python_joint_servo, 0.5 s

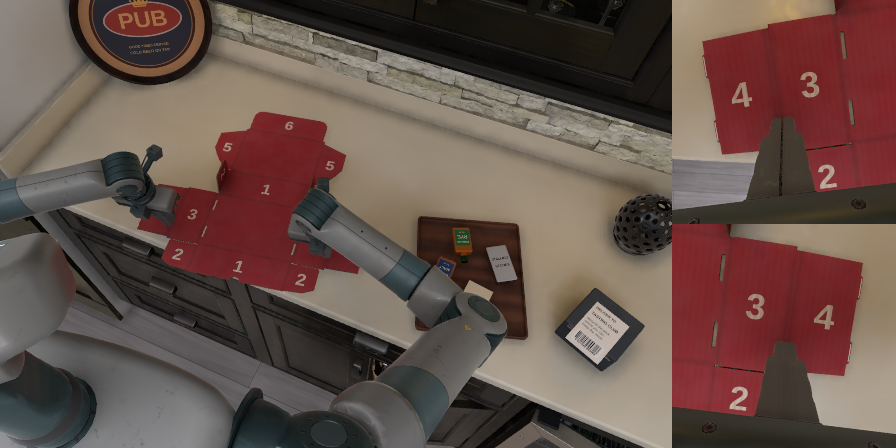R joints 49 26 -71 102 42 -90 66, 587 -90 39, 22 1 -98, 4 -100 0, 0. L joints 46 50 -69 108 50 -78 58, 574 297 38, 21 1 -98, 4 -100 0, 0. Torso joints 937. Base. Camera 14 -276 1151, 50 14 -85, 26 -96 -1
right.servo_j([0.852, 0.446, -1.246, 1.774, 0.739, -1.569, 1.145])
right.gripper.move(0.000)
left.servo_j([0.808, 0.868, -1.203, 1.877, 0.865, -1.366, 1.007])
left.gripper.move(0.000)
torso.move(0.937)
base.move(0.000, 0.000, 0.000)

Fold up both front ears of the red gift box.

right.servo_j([0.794, 0.516, -1.274, 1.960, 0.708, -1.621, 1.247])
left.servo_j([0.723, 0.963, -1.205, 2.051, 0.816, -1.371, 1.097])
left.gripper.move(0.005)
